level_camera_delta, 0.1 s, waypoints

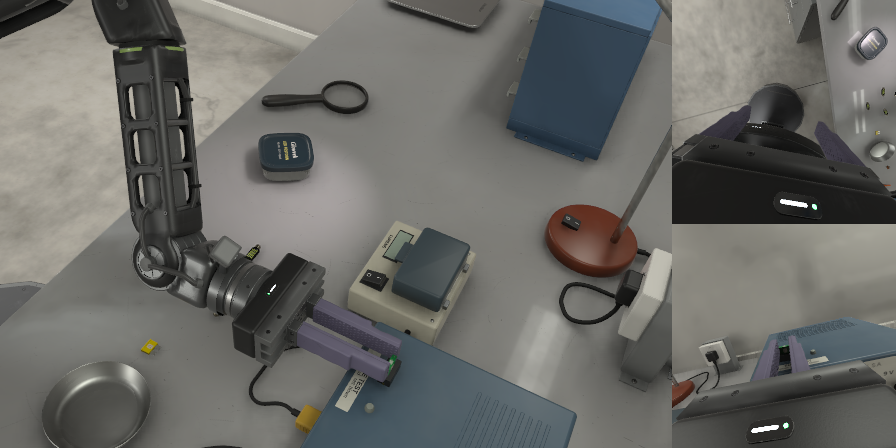R 85 591 390, 88 -1 -47, -47 1 -88, 18. L -381 434 946, 0 100 0, 56 0 -83, 110. Camera 756, 5 72 69, 100 -6 0

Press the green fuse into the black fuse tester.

R500512501501500502482 L500499500
